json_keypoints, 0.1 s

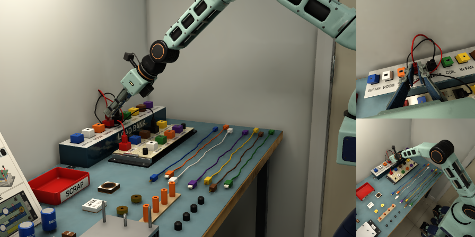R 810 -19 123, 71 -3 -70, 1 -100 4, 13. Base. Camera 20 1166 479, 41 -87 -27, -91 -42 -1
{"arm": {"points": [724.6, -15.5, 206.9, 810.0, -2.2, 122.0, 810.2, -35.0, 123.4]}, "base": [0.0, 0.0, 0.000]}

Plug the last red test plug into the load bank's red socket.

{"arm": {"points": [724.1, -15.4, 198.5, 808.1, -8.2, 112.4, 808.2, -28.2, 113.2]}}
